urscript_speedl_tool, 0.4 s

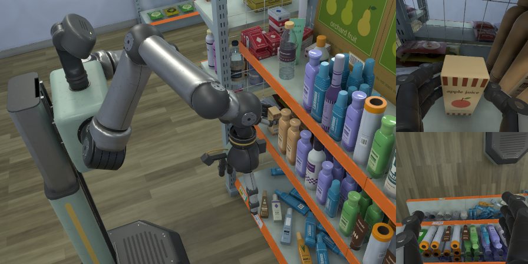R 31 748 640, -5 100 -5, -34 3 94, 123, tips 0 -71 145, 23 69 147, 0 69 147, -23 69 147. L 227 1151 1386, 90 35 27, 29 -1 -96, 52, tips 0 36 145, 23 -34 147, 0 -34 147, -23 -34 147. Camera 1240, -7 66 75, 99 10 0

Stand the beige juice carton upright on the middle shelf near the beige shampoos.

speedl(in_tool([-0.026, -0.062, 0.009, 0.26, 0.60, -0.09]), a=5) # right
rq_move(63) # right
set_thumb([0.000, 0.023, 0.001]) # right
set_index([0.000, -0.034, 0.001]) # right
set_middle([0.000, -0.034, 0.001]) # right
set_ring([0.000, -0.034, 0.001]) # right
speedl(in_tool([0.000, 0.000, 0.000, 0.00, 0.00, 0.00]), a=5) # left
rq_move(142) # left
set_thumb([0.000, 0.012, 0.000]) # left
set_index([0.000, -0.011, 0.000]) # left
set_middle([0.000, -0.011, 0.000]) # left
set_ring([0.000, -0.011, 0.000]) # left
